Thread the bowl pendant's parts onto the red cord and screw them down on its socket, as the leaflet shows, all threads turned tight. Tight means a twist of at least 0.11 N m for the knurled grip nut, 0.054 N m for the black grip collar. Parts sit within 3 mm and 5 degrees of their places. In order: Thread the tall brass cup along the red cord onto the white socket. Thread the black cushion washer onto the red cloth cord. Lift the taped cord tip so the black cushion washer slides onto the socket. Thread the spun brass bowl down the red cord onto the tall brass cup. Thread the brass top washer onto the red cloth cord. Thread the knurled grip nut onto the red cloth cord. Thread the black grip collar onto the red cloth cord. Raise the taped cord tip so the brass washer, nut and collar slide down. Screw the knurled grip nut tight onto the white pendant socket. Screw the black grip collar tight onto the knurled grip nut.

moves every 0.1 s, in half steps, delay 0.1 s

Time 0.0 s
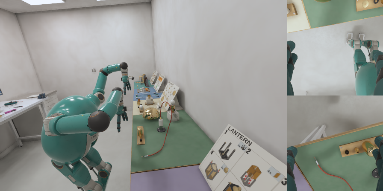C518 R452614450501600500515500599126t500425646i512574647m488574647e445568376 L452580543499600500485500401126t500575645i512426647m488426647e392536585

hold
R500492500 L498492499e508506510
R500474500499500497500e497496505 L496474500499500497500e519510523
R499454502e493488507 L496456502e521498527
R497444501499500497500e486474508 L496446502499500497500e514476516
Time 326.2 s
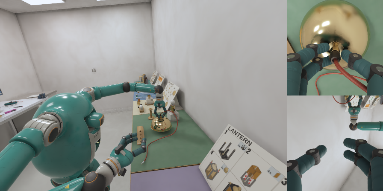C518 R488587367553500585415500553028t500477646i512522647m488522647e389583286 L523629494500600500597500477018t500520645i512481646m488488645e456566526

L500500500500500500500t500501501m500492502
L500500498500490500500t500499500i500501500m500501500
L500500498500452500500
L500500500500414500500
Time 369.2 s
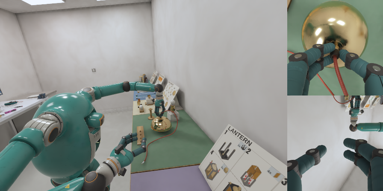C518 R488587367553500585415500553028t500477646i512522647m488522647e389583286 L524626494500600500580500560005t500514645i512492646m488492646e456565526

hold
L498500500500506500500
L498500500500538500500
L498500500500574500500
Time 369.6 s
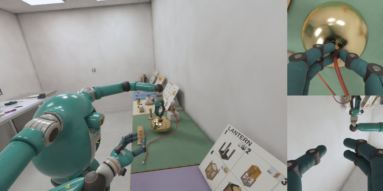C518 R488587367553500585415500553028t500477646i512522647m488522647e389583286 L524626494500600500584500555005t500514645i512492646m488492646e456565526

L500500500502590500500t500486494i500511495m500509496
L500500500502594500500
L498500500500592500500
L498500502500584500500
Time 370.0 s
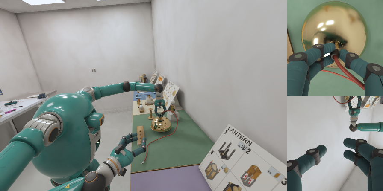C518 R488587367553500585415500553028t500477646i512522647m488522647e389583286 L524626494500600500600500492005t500514645i512492646m488492646e456565526

L498498502500556500500
hold
hold
hold
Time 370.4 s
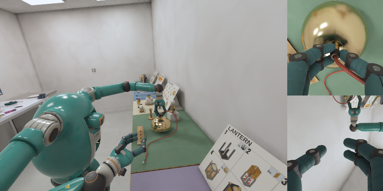C518 R488587367553500585415500553028t500477646i512522647m488522647e389583286 L523626494500600500591500460005t500514645i512492646m488492645e456565526

hold
L500500502502516500500
L500500502502530500500
L498500502500522500500
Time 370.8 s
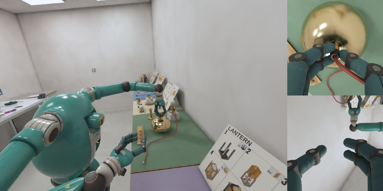C518 R488587367553500585415500553028t500477646i512522647m488522647e389583286 L524626494500600500588500452005t500514645i512492646m488492645e456565526

L498500502500508500500
hold
hold
hold
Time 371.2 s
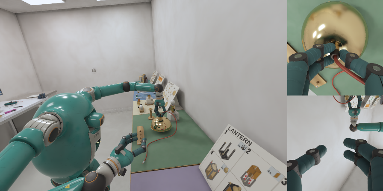C518 R488587367553500585415500553028t500477646i512522647m488522647e389583286 L523626494500600500584500446005t500514645i512492646m488492645e456565526

L500500502500502500500t500488494i500509496m500506497
Lt500495497i500500498m500499499
Lt500504500i500491500m500491501
L498500502500490500500t500507500i500488500m500488501
L498498500500454500500t500507500i500488501m500488501
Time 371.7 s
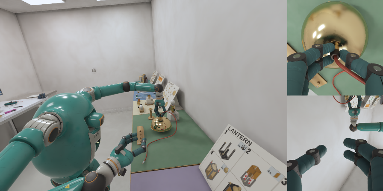C518 R488587367553500585415500553028t500477646i512522647m488522647e389583286 L524626494500600500583500445008t500515645i512490646m488490645e456566526

L500498498500416500500t500506501i500493501m500493501
L502500498500400500500t500504500m500498500
L500500500500398500500t500501500
L500500500500396500500t500499500i500501500
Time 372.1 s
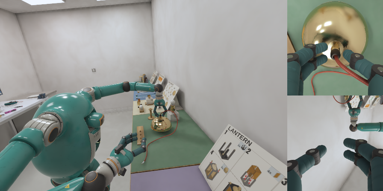C518 R488587367553500585415500553028t500477646i512522647m488522647e389583286 L523626494500600500600500494026t500523646i512480647m488479647e456565526

L500500500498398500500t500498500e500492500
L500500500498396500500
L500498500500398500500
L500500500500398500500
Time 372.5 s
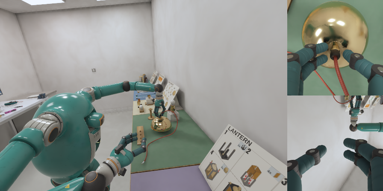C518 R488587367553500585415500553028t500477646i512522647m488522647e389583286 L523626494500600500575500566024t500522645i512480647m488480646e456564526

L500500500500398500500
L500500500498396500500
L500500500498398498500t500496500i500504500m500504500
L500500500500396500500t500495500i500505500
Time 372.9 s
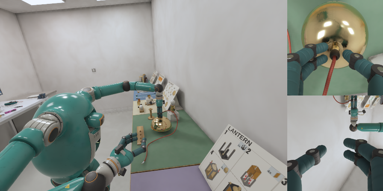C518 R488587367553500585415500553028t500477646i512522647m488522647e389583286 L523626494500600500507500600024t500521645i512480647m488480646e456564526

L500500500500402500500t500495500i500505500m500505500
L500498500500438500500t500495500i500505500m500505500
L500500500500474500500t500495500i500505500m500505500
L500500500500490500500t500498500i500505500m500505500
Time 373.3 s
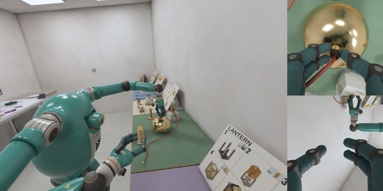C518 R488587367553500585415500553028t500477646i512522647m488522647e389583286 L523626494500600500445500584014t500516646i512485647m488485646e456564526

L500500500500502500500t500501500i500505500m500505500
L500500500500540500500i500505500m500505500
L500500500500580500500i500500499m500502500
L500500500500600500500t500493498i500504498m500503499
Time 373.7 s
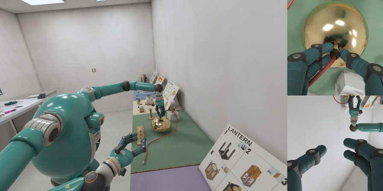C518 R488587367553500585415500553028t500477646i512522647m488522647e389583286 L523626494500600500453500588010t500516646i512490647m488489647e456564526

L500500500500604500500t500487495i500508496m500506497
L500500500502604500500t500483493i500511495m500509495
L500500500502604500500
L500500498500604500500t500486494m500510496
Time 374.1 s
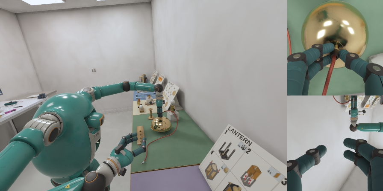C518 R488587367553500585415500553028t500477646i512522647m488522647e389583286 L523626494500600500526500596006t500514645i512491646m488490646e456565526

L498498498500596500500m500510496
L498498498500560500500
L498500500500522500500
hold
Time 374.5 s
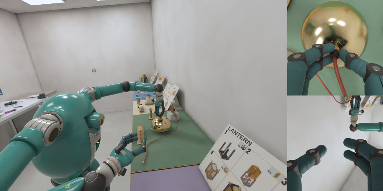C518 R488587367553500585415500553028t500477646i512522647m488522647e389583286 L524626494500600500579500561005t500513645i512492646m488491646e456565526

hold
L498498500500516502500
L498498500502530502500
L498498498502524500500
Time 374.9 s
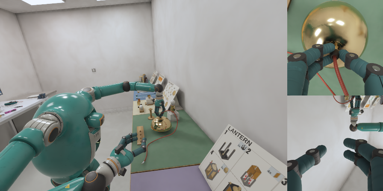C518 R488587367553500585415500553028t500477646i512522647m488522647e389583286 L524626494500600499584501555005t500514645i512492646m488491646e456565526

hold
hold
L498500500500532500500
L498498500500564500500
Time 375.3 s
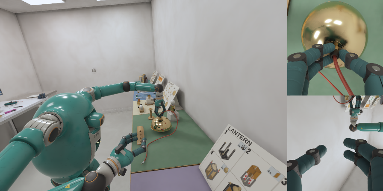C518 R488587367553500585415500553028t500477646i512522647m488522647e389583286 L524626494500600500589500546005t500514645i512492646m488491646e456565526

L498498500500576500500
L498500500500578500500
L498498500500580500500
L498498500500574502500
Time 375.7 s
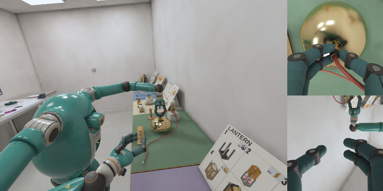C518 R488587367553500585415500553028t500477646i512522647m488522647e389583286 L524626494500600500600500495005t500514645i512492646m488491646e456565526

L498498500502544500500
L498498500502516500500
hold
hold
